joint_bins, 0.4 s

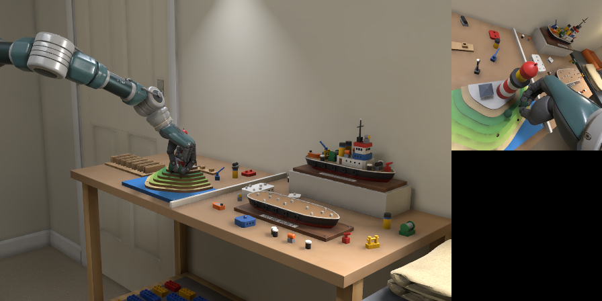R joints 47 91 -73 81 62 -46 69, 411 -653 875, -3 8 -100, 50 -86 -8, 7, tips 15 33 124, 24 56 125, 6 55 125, -10 43 56, -22 42 51. Torso joints 723. Base. Camera -860 -1632 1279, 82 53 -21, 54 -84 0

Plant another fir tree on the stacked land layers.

126 126 127 127 126 130 130 0 128 128 128 128 128 128 128 128 128 128 128 128 128 128 128 128 128 128 128
